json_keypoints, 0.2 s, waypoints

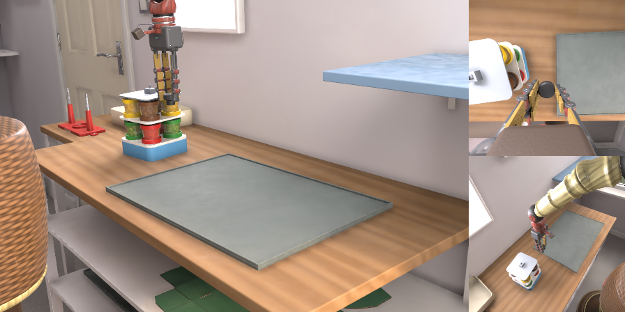R 614 73 1009, 0 -1 -100, 1 -100 1, 35. Base. Camera -173 -1149 1259, 61 74 -29, 76 -64 -4
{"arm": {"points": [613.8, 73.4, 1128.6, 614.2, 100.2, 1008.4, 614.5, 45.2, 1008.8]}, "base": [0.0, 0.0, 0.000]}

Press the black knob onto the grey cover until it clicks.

{"arm": {"points": [640.9, 167.0, 1168.6, 641.6, 177.4, 1048.6, 641.8, 157.2, 1048.6]}, "base": [0.1, -0.6, 0.000]}
